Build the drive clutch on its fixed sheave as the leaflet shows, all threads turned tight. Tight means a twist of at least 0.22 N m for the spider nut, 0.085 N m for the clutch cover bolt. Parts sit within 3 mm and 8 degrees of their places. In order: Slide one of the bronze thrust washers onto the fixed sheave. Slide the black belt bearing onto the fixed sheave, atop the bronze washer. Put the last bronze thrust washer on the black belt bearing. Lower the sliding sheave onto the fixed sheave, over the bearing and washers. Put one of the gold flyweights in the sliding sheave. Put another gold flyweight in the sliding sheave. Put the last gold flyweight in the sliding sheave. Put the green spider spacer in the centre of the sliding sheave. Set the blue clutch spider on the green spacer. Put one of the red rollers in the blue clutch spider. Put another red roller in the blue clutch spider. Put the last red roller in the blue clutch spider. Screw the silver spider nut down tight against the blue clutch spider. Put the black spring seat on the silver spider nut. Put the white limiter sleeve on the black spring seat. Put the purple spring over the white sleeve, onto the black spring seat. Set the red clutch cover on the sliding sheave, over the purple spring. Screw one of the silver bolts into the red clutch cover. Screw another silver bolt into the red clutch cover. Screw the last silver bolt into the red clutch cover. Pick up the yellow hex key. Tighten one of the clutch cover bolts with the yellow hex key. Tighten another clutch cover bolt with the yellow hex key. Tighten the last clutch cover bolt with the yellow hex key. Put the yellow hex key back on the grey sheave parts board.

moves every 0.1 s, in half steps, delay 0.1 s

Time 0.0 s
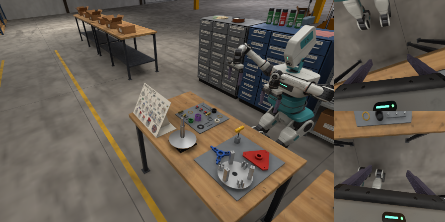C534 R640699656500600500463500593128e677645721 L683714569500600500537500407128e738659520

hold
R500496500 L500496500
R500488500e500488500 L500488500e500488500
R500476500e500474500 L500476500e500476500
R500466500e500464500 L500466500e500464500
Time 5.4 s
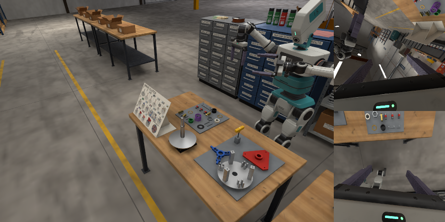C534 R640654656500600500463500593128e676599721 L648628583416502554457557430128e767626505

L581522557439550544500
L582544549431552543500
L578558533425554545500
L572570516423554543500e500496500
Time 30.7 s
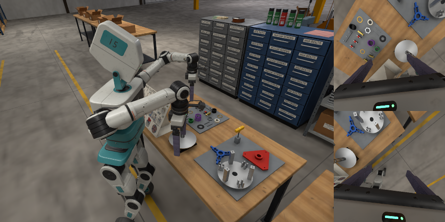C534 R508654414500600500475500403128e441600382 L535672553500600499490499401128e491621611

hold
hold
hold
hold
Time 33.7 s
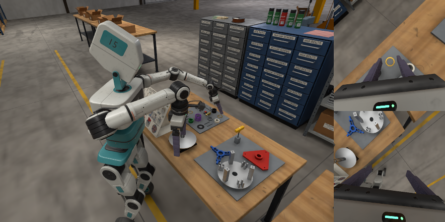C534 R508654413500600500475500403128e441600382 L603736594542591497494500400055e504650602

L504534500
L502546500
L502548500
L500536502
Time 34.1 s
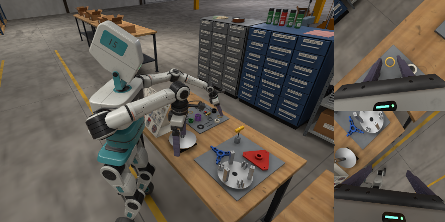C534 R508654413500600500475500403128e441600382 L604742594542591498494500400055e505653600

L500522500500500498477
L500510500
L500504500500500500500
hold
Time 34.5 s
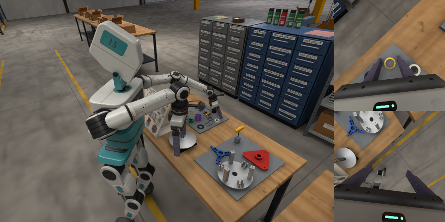C534 R508654413500600500475500403128e441600382 L604748595543590498494500400055e506657598

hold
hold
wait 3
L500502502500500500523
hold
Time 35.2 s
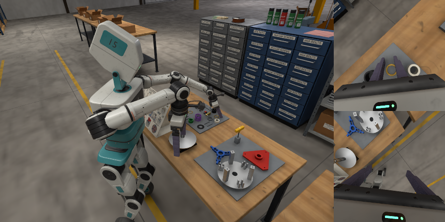C534 R508654413500600500475500403128e441600382 L604748594542591498494500400032e506657598

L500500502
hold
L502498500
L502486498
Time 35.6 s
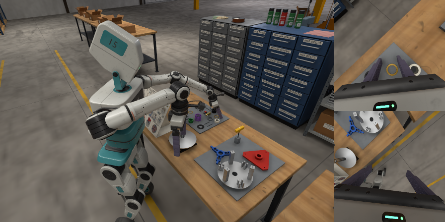C534 R508654413500600500475500403128e441600382 L603748595542591498494500400055e506657598

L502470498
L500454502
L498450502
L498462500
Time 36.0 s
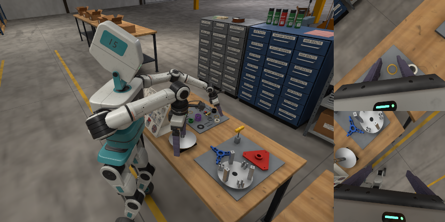C534 R508654413500600500475500403128e441600382 L604740595543590498494500400055e505653600

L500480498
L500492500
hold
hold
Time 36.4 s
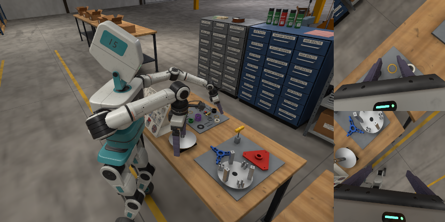C534 R508654413500600500475500403128e441600382 L603736595542591498494500400055e504651602

L500500500
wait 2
L490500499500504500500
L480500498500508500500
L471498497500510500500
L469498496500512502500e477486525
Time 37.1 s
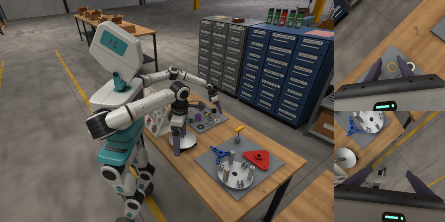C534 R508654413500600500475500403128e441600382 L600736595542591496490500400055e501649606

L477500495e484488516
L487500495498504500500e493492509
L494500501e493498507
hold
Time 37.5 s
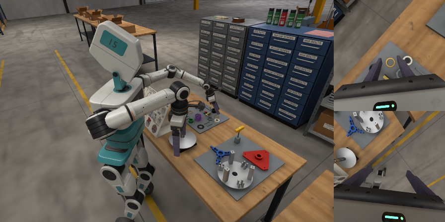C534 R508654413500600500475500403128e441600382 L596736594542591494486500401055e499648608

hold
hold
hold
hold
L500518498
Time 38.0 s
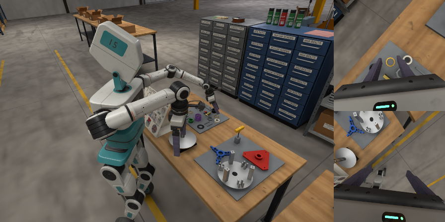C534 R508654413500600500475500403128e441600382 L596736594542591493485500401055e498648609

L500534498502500500500
L500546500
L502548500
L500538500
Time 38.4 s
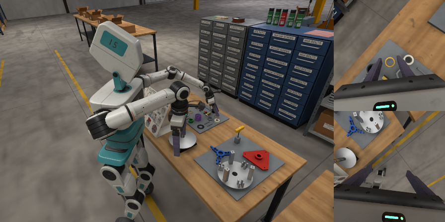C534 R508654413500600500475500403128e441600382 L596742594542591494485500401055e500651607

L500522500500500500477
L500510502
hold
hold
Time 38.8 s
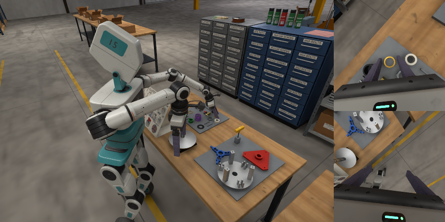C534 R508654413500600500475500403128e441600382 L596748594542591494485500401055e501654606

L500502500
hold
hold
hold
L500484500
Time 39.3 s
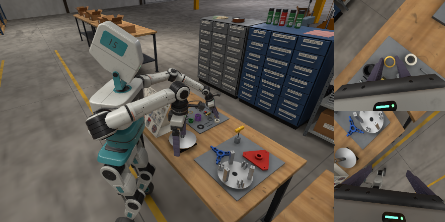C534 R508654413500600500475500403128e441600382 L596748594542591494485500401042e501653605

L496462497500502500500
L486436484500506500500
L470422469500512500500
L450418450500520500500
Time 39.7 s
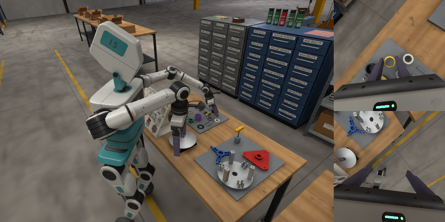C534 R508654413500600500475500403128e441600382 L595740592542591493483501401042e498649609

L434424433498526502500
L425432424498530502500
L420438421498530502500
L420442421498532502500e464484522
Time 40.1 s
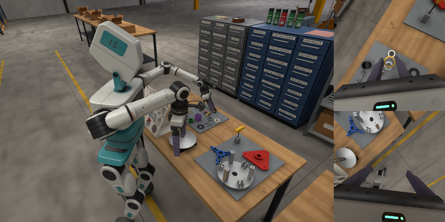C534 R508654413500600500475500403128e441600382 L581723579540591486466501406042e488643618

L420442419500532502500
L418442417500532502500
L418442419498532502500
L418442421498532502500
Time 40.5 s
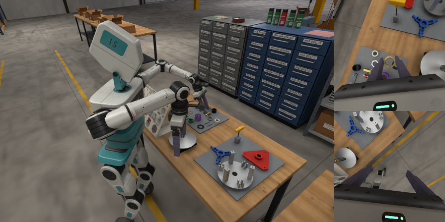C534 R508654413500600500475500403128e441600382 L561709559535591477442501418042e480641623

L418442421498532502500
L418442419500532502500
L418442419500532502500
L418442419498532502500
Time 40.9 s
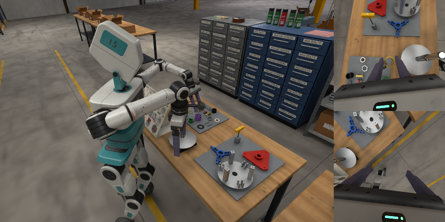C534 R508654413500600500475500403128e441600382 L546697544530591470427501432042e479640623

L416442419498534502500e522470483
L414450418500534502500e529460476
L418464421500532502500e535468472
L436498439498524502500e527484477
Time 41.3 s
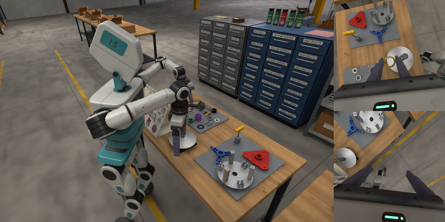C534 R508654413500600500475500403128e441600382 L527685527522591464413501451042e484633620

L459528461498516502500
L480534480
L493524493
L500510498498502500500
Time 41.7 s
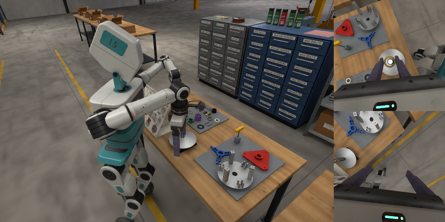C534 R508654413500600500475500403128e441600382 L518688517516591461407501463042e489632616

hold
hold
L500500500
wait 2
L496510502502498500500
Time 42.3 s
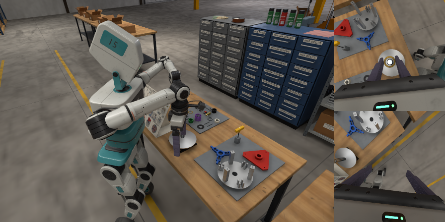C534 R508654413500600500475500403128e441600382 L517690517516591461407500464042e488632616

L493522505
L494536503
L500546502
L498552500
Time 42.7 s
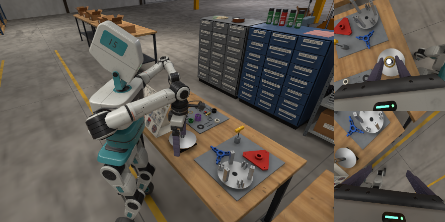C534 R508654413500600500475500403128e441600382 L517694518517591461407501463042e488634617

L498550500
L498542500
L498532502
L498526500
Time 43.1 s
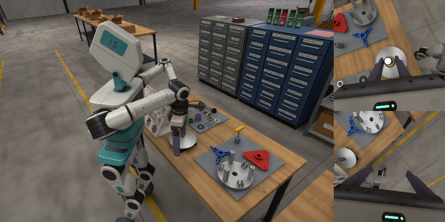C534 R508654413500600500475500403128e441600382 L517705518516591461407501463042e489637617

L498528500
L498532500
L496536502e505504495
L494546503e509506493
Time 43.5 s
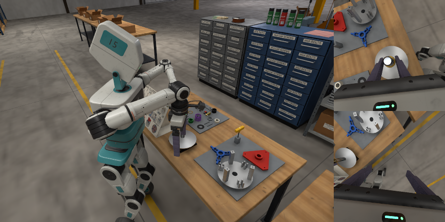C534 R508654413500600500475500403128e441600382 L517710517518590461407502463042e490639617

L494546503e509510495
L494548503e511508493
L492548503e507516495
L494546503e509512495
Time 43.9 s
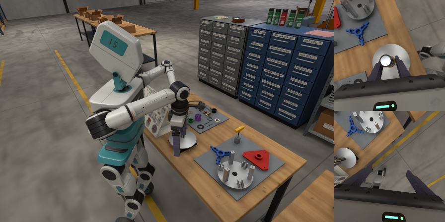C534 R508654413500600500475500403128e441600382 L517720517517590461407502463042e491641615

L492546503
L492548503
L492546503
L492538503
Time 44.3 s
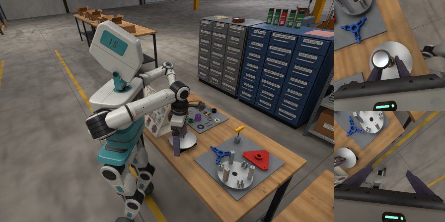C534 R508654413500600500475500403128e441600382 L517729517516591461407501463042e493644614

L492524503500500504510
L492516503
hold
hold
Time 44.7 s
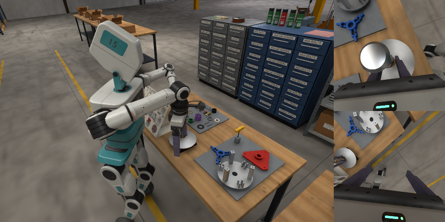C534 R508654413500600500475500403128e441600382 L517735517517590461407501463042e494647613

hold
hold
L502484500
L502464500
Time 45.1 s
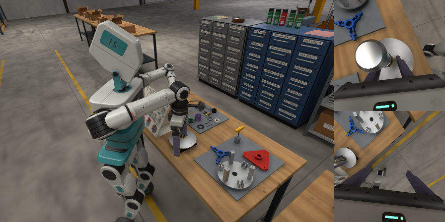C534 R508654413500600500475500403128e441600382 L516735518516591461407500463052e494647613

L502438500
L500416500
L500398500
L500388498e485460510
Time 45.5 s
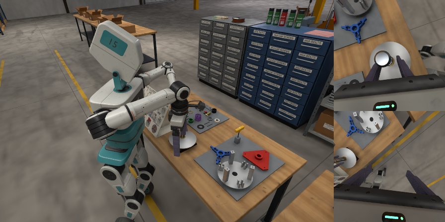C534 R508654413500600500475500403128e441600382 L517722518516591461407500463052e491643615

L500384500e487458506
L502386502e490464501
L511392511500498500500e488470501
L523410525500492500500
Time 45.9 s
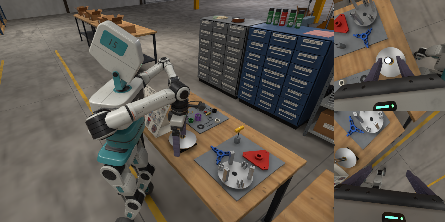C534 R508654413500600500475500403128e441600382 L517697518516591461407500463052e488635617

L544462551500486500500
L563518573500480500500
L572544584500478500500
L573550586500478500500
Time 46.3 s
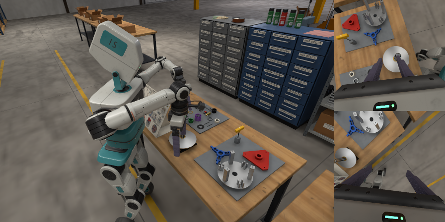C534 R508654413500600500475500403128e441600382 L526688528520591463411500454052e481636622

L570550584502476500500
L570548584502476500500
L570548584502476500500
L571550586502476500500
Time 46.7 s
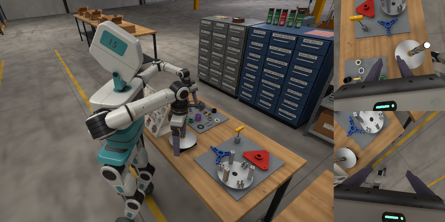C534 R508654413500600500475500403128e441600382 L541698547525591467421500439052e474642626

L570548584500478498500
L570548584500478498500
L570548584502476498500
L570548584502476498500e519498490
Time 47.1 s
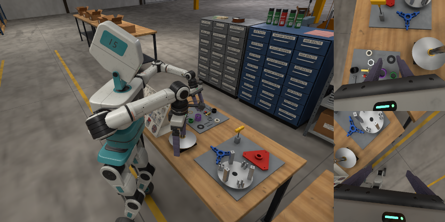C534 R508654413500600500475500403128e441600382 L557709566530591471432499426052e473644626

L570548584502478498500e524496485
L570546584500478498500e530496482
L572546582500476498500
L572546582502476498500
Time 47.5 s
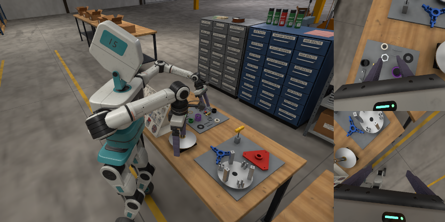C534 R508654413500600500475500403128e441600382 L572720585535591477446500416052e479643624

L568546583502478500500
L566544579500478498500
L558538564502482498500
L544528549502486498500
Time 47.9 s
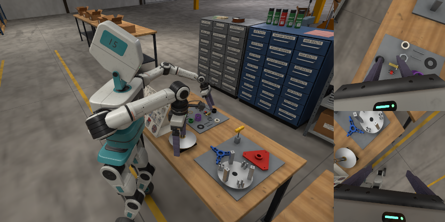C534 R508654413500600500475500403128e441600382 L587730604538591483461499408052e489646617

L530516531502490498500
L518510516
L509504505500498498500
hold
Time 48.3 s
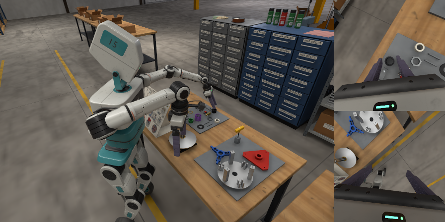C534 R508654413500600500475500403128e441600382 L593735612540591487468500405052e496650611

hold
hold
hold
L502514500
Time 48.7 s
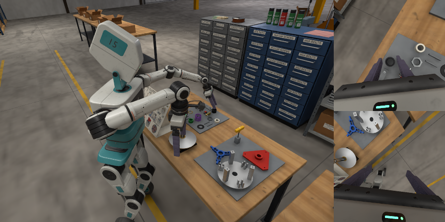C534 R508654413500600500475500403128e441600382 L594735612540591487468500405052e496650611

L502528500
L500538500500498502500
L500540500
L500530500500500500500
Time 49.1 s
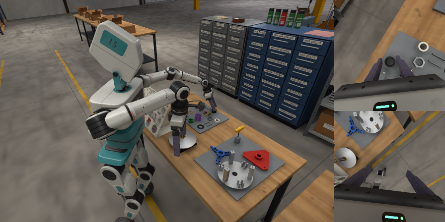C534 R508654413500600500475500403128e441600382 L594741612540591487469500405052e498653609

L500518498500500498477
L500508500
hold
hold
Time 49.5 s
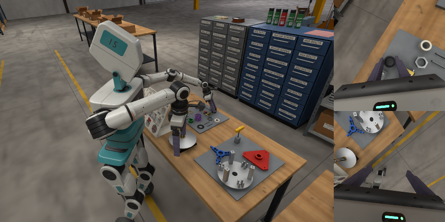C534 R508654413500600500475500403128e441600382 L594745612540591487469500405041e498655608

hold
hold
L500484500
L500462498
L495434493500504500500
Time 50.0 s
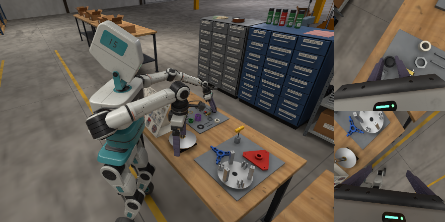C534 R508654413500600500475500403128e441600382 L594743612540591487469500405041e498654609

L486414482500506502500
Re500500500 L469408461500510502500e458448539
L453414441500516500500e449458542
L441428426498520500500e444472539
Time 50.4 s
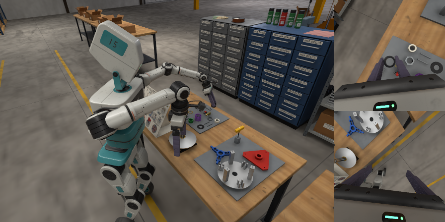C534 R508654413500600500475500403128e441600382 L589725605539591486463501407041e492645615

L432444415498522500500e448488534
L427454410498524502500
L427456408498526502500
L427458408498526502500
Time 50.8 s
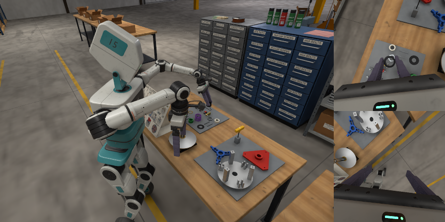C534 R508654413500600500475500403128e441600382 L574712587537591479448501414041e480642623

L429458408498524502500
L427458408498524502500
L426458406498526500500
L424460406498526500500
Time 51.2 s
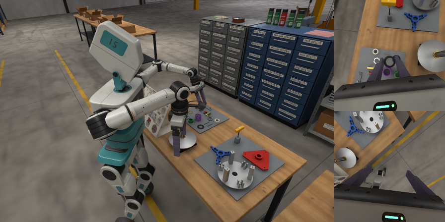C534 R508654413500600500475500403128e441600382 L558703567532591473434501425041e474642626

L425458408498526502500
L427458408498524502500
L427458408500524502500
L425458408500526502500e526470485
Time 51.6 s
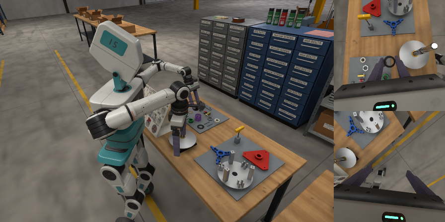C534 R508654413500600500475500403128e441600382 L542694547527591467421501438041e474641626

L425458408498526502500
L427462410498524502500
L429468412498524502500
L439482425498520500500
